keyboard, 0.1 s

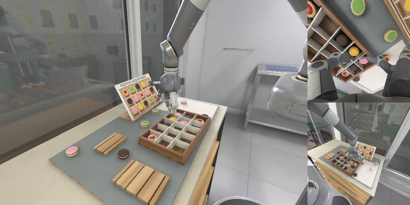R 74 328 662, 0 100 1, -18 -1 98, 43, tips 0 -34 158, 30 123 159, 0 32 160, -30 124 158. Base. Camera 414, 0 41 91, 100 1 0

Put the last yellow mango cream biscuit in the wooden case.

> d6 w23
